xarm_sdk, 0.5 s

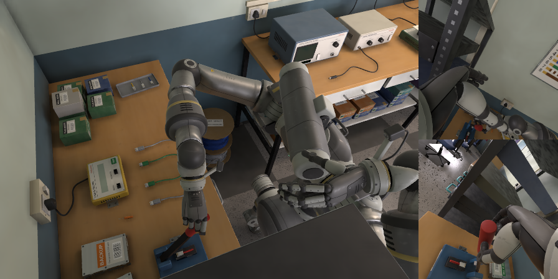R 602 83 235, 9 13 -99, 21 97 14, 17, tips 13 18 91, 14 60 91, 5 37 62, -8 34 56, -18 33 50. L 437 167 546, 54 -79 -30, -83 -55 -7, 81, tips 13 10 103, 18 -89 104, 3 -89 105, -11 -90 102, -24 -88 86. Camera 690 371 1004, -22 -57 -79, -93 36 1
right.set_servo_cartesian([601.7, 82.9, 235.2, 171.8, 3.3, 167.4])
right.set_gripper_position(184)
right.move_thumb(13.0, 18.5, 90.8)
right.move_index(14.0, 60.2, 91.3)
right.move_middle(4.7, 36.9, 62.2)
right.move_ring(-8.5, 33.6, 55.7)
right.move_little(-17.9, 32.9, 50.1)
left.set_servo_cartesian([436.5, 166.5, 546.2, -165.8, -72.2, -70.2])
left.set_gripper_position(850)
left.move_thumb(12.6, 10.3, 103.3)
left.move_index(17.8, -89.0, 104.3)
left.move_middle(3.3, -89.5, 105.3)
left.move_ring(-10.6, -90.1, 102.1)
left.move_little(-23.6, -87.9, 85.7)

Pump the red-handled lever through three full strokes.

right.set_servo_cartesian([521.7, 83.1, 138.1, 166.1, 14.4, 170.8])
right.set_gripper_position(172)
right.move_thumb(13.7, 19.4, 90.4)
right.move_middle(5.4, 35.9, 63.0)
right.move_ring(-8.5, 33.6, 56.0)
right.move_little(-17.6, 32.9, 50.6)
left.set_servo_cartesian([436.4, 166.8, 546.1, -165.8, -72.2, -70.2])
